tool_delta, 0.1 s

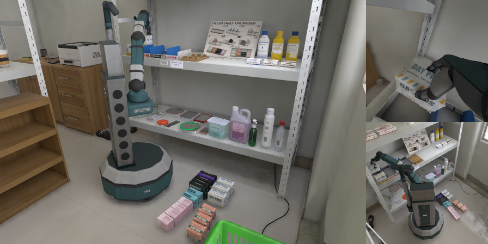R -343 175 2296, -34 92 19, 48 0 88, 51, tips 15 12 125, 21 78 125, 4 80 126. Base. Camera 1253, 0 40 92, 100 1 0

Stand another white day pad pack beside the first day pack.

R492489512500500500483t501510499i500495499m500497500 B500500500
